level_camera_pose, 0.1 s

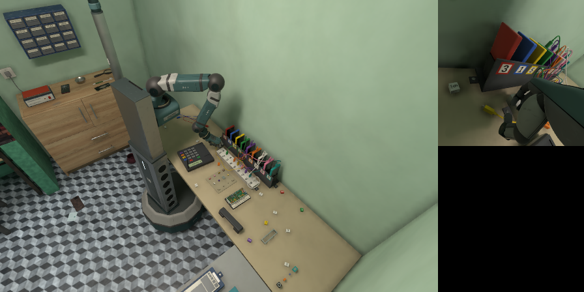R -2 1213 1141, 5 98 16, 96 0 -29, 11, tips 17 29 106, 18 65 108, 7 44 74. Base. Camera 1249, 1 73 69, 100 -1 0
R499803535505598516596500471011t500500500i500500500m500500500 B500500500

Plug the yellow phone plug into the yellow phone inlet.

R499808542504598517598500478004t501503499i501496498m500500499
